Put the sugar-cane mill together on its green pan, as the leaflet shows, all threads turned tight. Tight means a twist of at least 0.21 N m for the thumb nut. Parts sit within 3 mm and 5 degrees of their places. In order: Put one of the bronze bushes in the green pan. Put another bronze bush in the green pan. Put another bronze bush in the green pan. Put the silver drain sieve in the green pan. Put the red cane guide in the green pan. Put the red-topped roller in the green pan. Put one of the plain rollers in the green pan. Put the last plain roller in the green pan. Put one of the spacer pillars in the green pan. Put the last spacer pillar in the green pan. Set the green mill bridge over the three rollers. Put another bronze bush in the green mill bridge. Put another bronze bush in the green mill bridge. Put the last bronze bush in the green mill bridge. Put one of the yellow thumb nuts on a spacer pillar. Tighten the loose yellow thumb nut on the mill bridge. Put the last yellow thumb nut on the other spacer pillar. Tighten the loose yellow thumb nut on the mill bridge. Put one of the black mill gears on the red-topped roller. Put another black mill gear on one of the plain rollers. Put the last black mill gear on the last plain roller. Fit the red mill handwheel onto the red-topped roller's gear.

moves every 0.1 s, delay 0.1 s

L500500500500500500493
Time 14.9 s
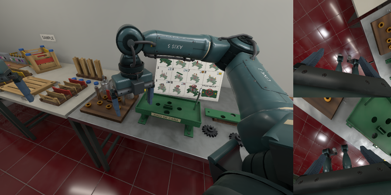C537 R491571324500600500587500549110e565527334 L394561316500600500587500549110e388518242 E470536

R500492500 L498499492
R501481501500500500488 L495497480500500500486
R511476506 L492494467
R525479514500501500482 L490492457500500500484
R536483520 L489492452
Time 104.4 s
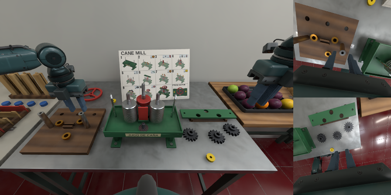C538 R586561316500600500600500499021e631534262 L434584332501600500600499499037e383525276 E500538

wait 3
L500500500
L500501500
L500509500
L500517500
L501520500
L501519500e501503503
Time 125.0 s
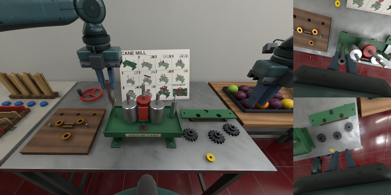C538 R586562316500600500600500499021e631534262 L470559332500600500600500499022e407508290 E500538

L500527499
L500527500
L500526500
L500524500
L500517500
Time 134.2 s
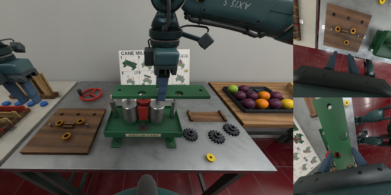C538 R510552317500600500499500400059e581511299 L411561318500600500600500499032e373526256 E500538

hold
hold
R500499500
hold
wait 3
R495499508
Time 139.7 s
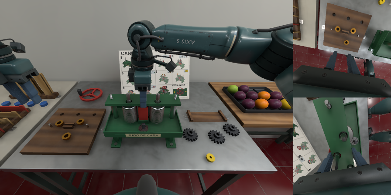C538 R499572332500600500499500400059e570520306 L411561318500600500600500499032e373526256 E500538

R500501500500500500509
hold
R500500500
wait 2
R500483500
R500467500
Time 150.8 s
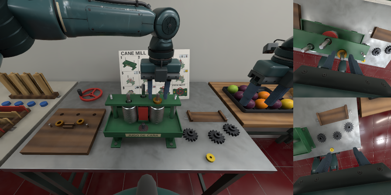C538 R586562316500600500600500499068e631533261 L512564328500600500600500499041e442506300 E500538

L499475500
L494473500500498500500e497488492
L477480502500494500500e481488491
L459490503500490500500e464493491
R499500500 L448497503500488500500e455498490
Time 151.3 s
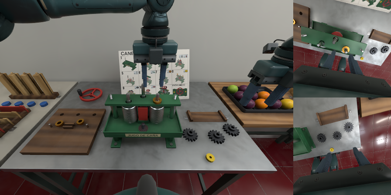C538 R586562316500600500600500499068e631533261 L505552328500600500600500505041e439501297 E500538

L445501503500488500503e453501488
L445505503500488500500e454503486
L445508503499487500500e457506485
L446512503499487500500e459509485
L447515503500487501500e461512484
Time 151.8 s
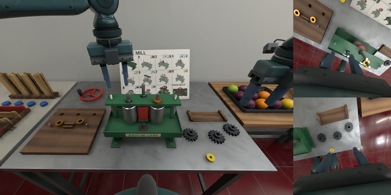C538 R586561316500600500600500499068e631533261 L475554330501600500596499529044e414502290 E500538

L448518503500488501500e464514483
L449520503500488500500e467515483
L451524503500489500500e469517483
L453529503500489501503e472519484
L455533502499490501500e475520485
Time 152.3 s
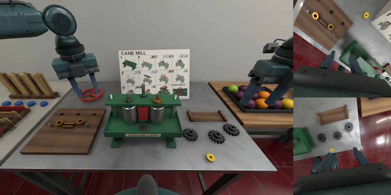C538 R586561316500600500600500499068e631533261 L445567332500600500586500551045e392512279 E500538

L456534502500490500500e477520485
L456534502500490500500e479520484
L456534503500489500500e482520485
L456534503500489501500e484519486
L456534502500490501500e485522487
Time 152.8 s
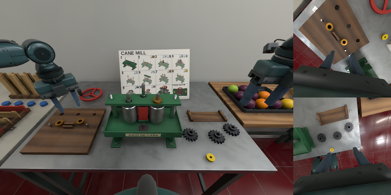C538 R586561316500600500600500499068e631533261 L421585333500600500574500567047e380523270 E500538

L457533502500490500500e486524487
L458532502500490500500e488523487
L466526502500492501500e492516490
L477518502500495501500
L488511501
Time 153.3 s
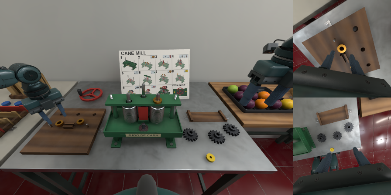C538 R586562316500600500600500499068e631533261 L402601334500600500563500578047e375533265 E500538

L496507500500499500500
hold
L500501500
hold
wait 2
L501508501
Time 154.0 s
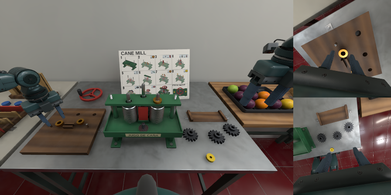C538 R586562316500600500600500499068e631533261 L400603334500600500562500578047e375534265 E500538

L502516502
L502514502
L501507501501500500500
hold
hold
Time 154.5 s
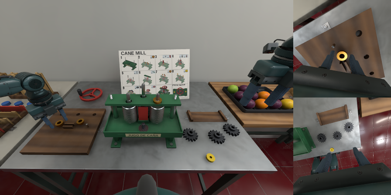C538 R586562316500600500600500499068e631533261 L401608335500600500562500578047e376535266 E500538

hold
L500500500500500500460
L500500500500500500460
L500500500500500500460
L500500500500500500467
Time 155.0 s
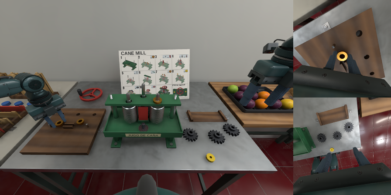C538 R586562316500600500600500499068e631533261 L401608335500600500562500578031e376535266 E500538

hold
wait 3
L501487500
L505474500
L519467501
L532466501
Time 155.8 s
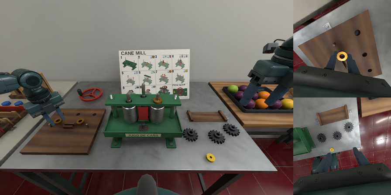C538 R586562316500600500600500499068e631533261 L403601335500600500562499578031e376533266 E500538

L540466501e511482514
L543467501e514480517
L543468501e515481517
L543468501
L543468502
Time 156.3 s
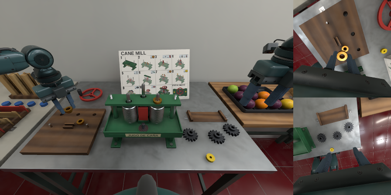C538 R586562316500600500600500499068e631533261 L425583335500600500562500578031e383523274 E500538

L543468501
L543468501
L543468501e526478516
L543469502e529477516
L544470502e530480515
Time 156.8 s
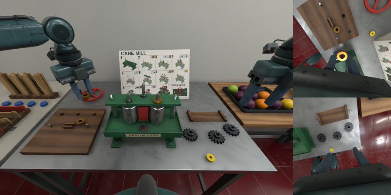C538 R586562316500600500600500499068e631533261 L448565336500600500562500578031e396512284 E500538

L545473501e533483516
L547477501e535484515
L549480501e538486515
L551483501e540488514
L551486502e542490513
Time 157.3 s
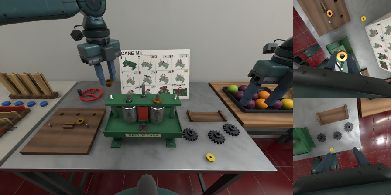C538 R586561316500600500600500499068e631533261 L471553337500600500562500578031e412505291 E500538

L549489502e542492511
L540494501e534496508
L528499501e524499505
L516501500
L509501500
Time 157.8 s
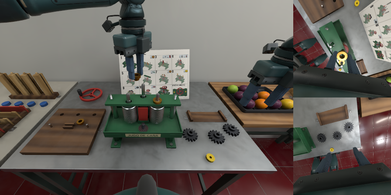C538 R586562316500600500600500499068e631533261 L494549337500600500562500578031e432502296 E500538

hold
hold
hold
hold
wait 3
L505504497
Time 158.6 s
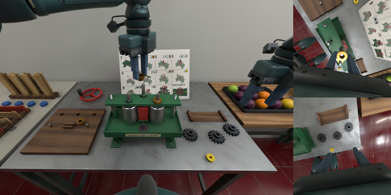C538 R586562316500600500600500499068e631533261 L497549337500600500562500578031e434502296 E500538

L509508494
L507510495
L502510498
L500517500
L500524500
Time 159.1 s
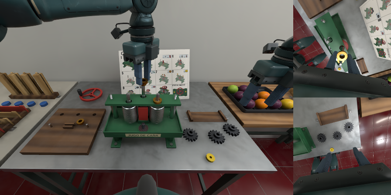C538 R586562316500600500600500499068e631533261 L499554335500600500562500578031e434503297 E500538

L500526500
L500523500
L500517500e499504502
L500511500e500501501
L500509500e500502501
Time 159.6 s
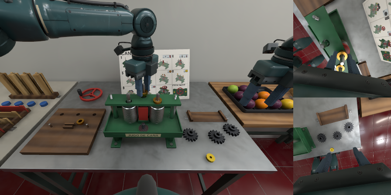C538 R586562316500600500600500499068e631533261 L499566335500600500562500578031e433507300 E500538

L500509500
L500506500
hold
hold
L500501500500500500510
hold
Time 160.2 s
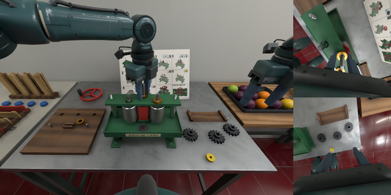C538 R586562316500600500600500499068e631533261 L499568336500600500562500578031e433508300 E500538

hold
hold
hold
hold
L500486500
L500472500
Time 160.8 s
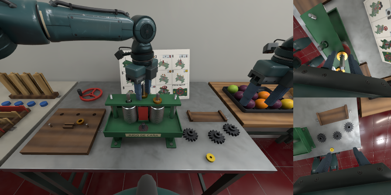C538 R586562316500600500600500499068e631533261 L499566335500600500562500578041e433507300 E500538

L501466500
L500468500
L496473500500502500500
L489480500500504500500e494492494
L474491501500510500500e480497494
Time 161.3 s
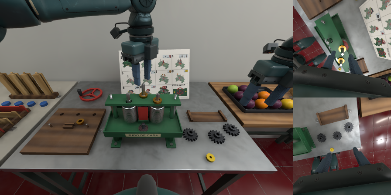C538 R586562316500600500600500499068e631533261 L497551335500600500565500576041e432502297 E500538

L460502501500515500503e466504494
L452509501499517500500e459510493
L452512501499518500500e460512492
L453515501500518500500
L453517501500518500500
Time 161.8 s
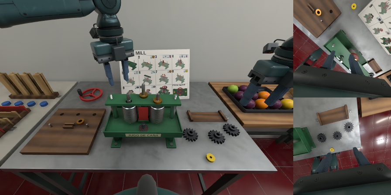C538 R586562316500600500600500499068e631533261 L473555336500600500585500553044e412507292 E500538

L453519501500518500500
L454521501500518501500
L458526501500517501503e471517486
L462532501500515500500e474518486
L465538501500513500500e476521487
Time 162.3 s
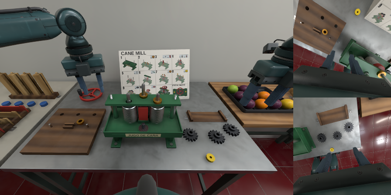C538 R586562316500600500600500499068e631533261 L449568337500600500597500523047e394518285 E500538

L467541501500512500500e479521488
L468542501500512501500
L468541501500512501500
L468541500500512500500
L470540500500512500500
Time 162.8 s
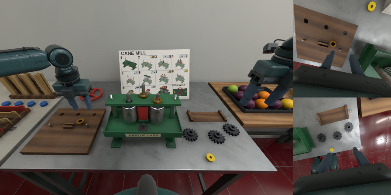C538 R586562316500600500600500499068e631533261 L433589337500600500600500502047e386527280 E500538

L476532500500509500500
L484522501501506500500
L491513501501503500500
L497507500
L500503500
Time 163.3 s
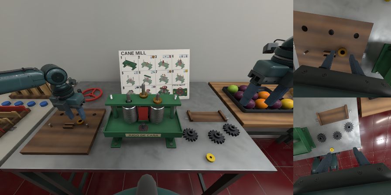C538 R586562316500600500600500499068e631533261 L424602337501600500599500489047e381535276 E500538

L500501500
hold
L500500500
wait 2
L501509500e503499504
L502517501
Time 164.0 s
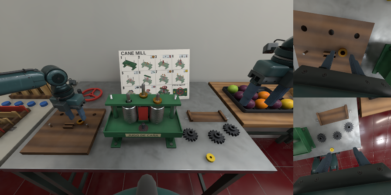C538 R586562316500600500600500499068e631533261 L424603337500600500599500490047e381535276 E500538

L502514501
L501507500
L500502500
hold
L500500500500500500460
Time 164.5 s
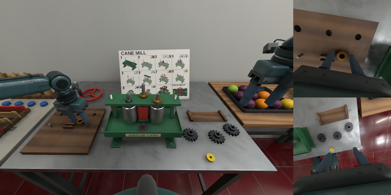C538 R586562316500600500600500499068e631533261 L424608338500600500599500490047e382536277 E500538

L500500500500500500460
L500500500500500500460
L500500500500500500467
hold
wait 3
L501487500
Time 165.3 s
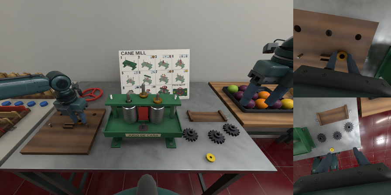C538 R586562316500600500600500499068e631533261 L424608338500600500599500490031e382536277 E500538

L502473500
L510463499
L520459498
L528458498e511480509
L531459497
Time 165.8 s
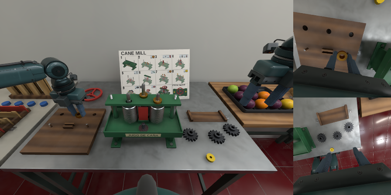C538 R586562316500600500600500499068e631533261 L429594337500600500599500490031e383531277 E500538

L532461497
L532461497
L532460497
L533460496e521477511
L533461496e523476510
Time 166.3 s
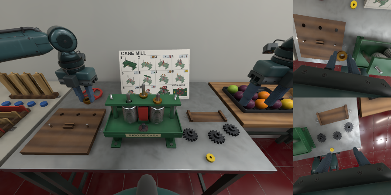C538 R586562316500600500600500499068e631533261 L446572335500600500599500490031e391521283 E500538

L534464497
L540473496
L546483495
L550490495e535487515
L549494495e536488514
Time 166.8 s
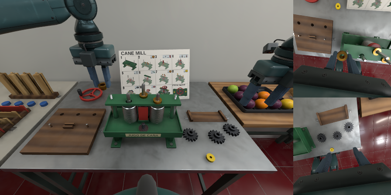C538 R586562316500600500600500499068e631533261 L467555333500600500599500490031e406511290 E500538

L539497496e529492511
L527500497e520496507
L515501498
L508501499
L504500500
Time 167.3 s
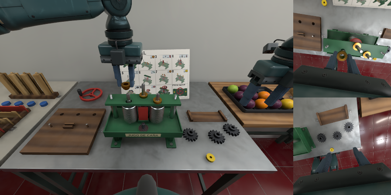C538 R586562316500600500600500499068e631533261 L486554331500600500599500490031e420507295 E500538

hold
hold
hold
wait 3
L499504494
L498508490
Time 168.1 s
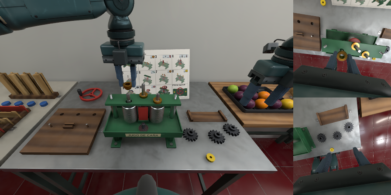C538 R586561316500600500600500499068e631533261 L486554331500600500599500490031e420507296 E500538

L499510493
L500511497
L500517500499501500500
L500522500
L500519500500500500500
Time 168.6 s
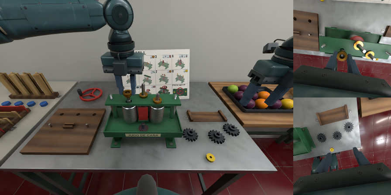C538 R586561316500600500600500499068e631533261 L486563328500600499599500489031e417510297 E500538

L500512500
L500510500
L500510500
hold
L499502500
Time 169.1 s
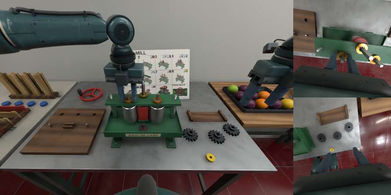C538 R586561316500600500600500499068e631533261 L486568328500600500599500489031e417513298 E500538

hold
hold
L500501500500500500510
Le501496499
hold
hold
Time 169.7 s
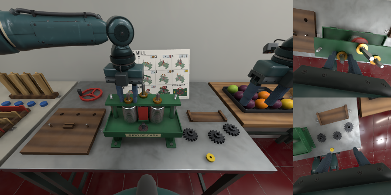C538 R586562316500600500600500499068e631533261 L486569328500600500599500489041e417512297 E500538

hold
L500500500
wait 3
L500491500
L500482500
L500478500
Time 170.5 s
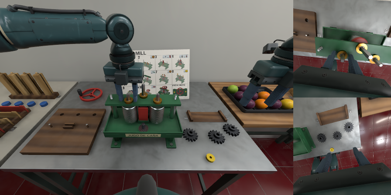C538 R586562316500600500600500499068e631533261 L486566328500600500599500489041e417512297 E500538

L499479500
L496480499
L490482498
L473490497500499500500
R499502499500500500497 L457500494500498501500e465503482
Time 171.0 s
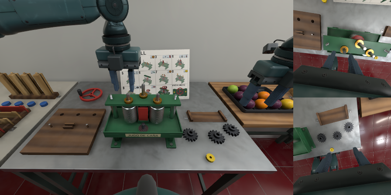C538 R586562316500600500600500499068e631533261 L483555328500600500599500489041e416508295 E500538

R494510496500496500500 L449504493500498500500e460506478
R489521492500491500500 L449504493500498500500
R484532488500486500496 L450505493
R480539485500483500492 L450505492499498501500
R478541485500483500500 L450504493
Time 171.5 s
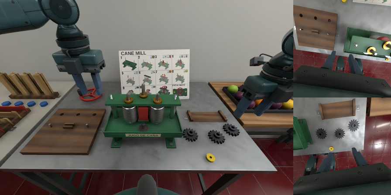C538 R581573312500600500599500515057e632536260 L456557324500600500600500493041e395512283 E500538

R478541485500483500495 L449504493500498500500e470514470
R479542484500482500500 L449505493500498500500e473514469
R479542484500482500496 L450504493500498500500
R478541484500482500500 L450504493500498501500
R479539485500483500500 L452504493500498501500
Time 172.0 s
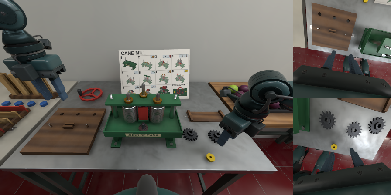C538 R568597303500600500587500550048e631543262 L425560320500600500600500497041e377523264 E500538

R483531488500486501500 L462503495
R489522492500490501497 L473502497500499500500
R493513495500495500500 L484501498
R496507498500498500500 L491501498
R499503500500499500500
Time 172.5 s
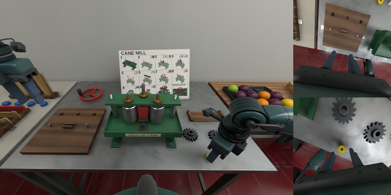C538 R562608298500600500578500563045e630546266 L412561318501600500600499499041e373528257 E500538

hold
hold
hold
hold
R500507501500505500500e499498502
R500513503500510500500
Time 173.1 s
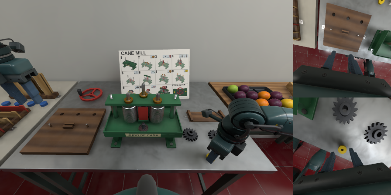C538 R562610298500600500579500561045e629546266 L412561318500600500600500499041e373529257 E500538

R500513503500508500500
R500511501
R500508500
R500504500
hold
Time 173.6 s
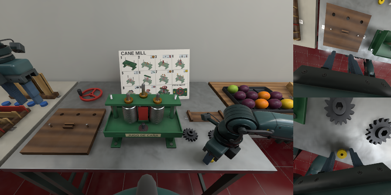C538 R562615299500600500583500556045e629548267 L412561318500600500600500499041e373529257 E500538

hold
R500500500500500500460
R500500500500500500460
R500500500500500500460
hold
hold
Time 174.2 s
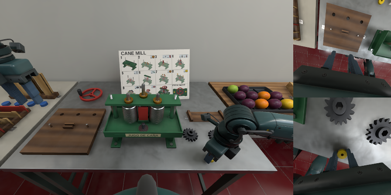C538 R562615299500600500583500556028e629548267 L412561318500600500600500499041e373529257 E500538

hold
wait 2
R498488502
R494474506
R487464512
R482458518500499500500
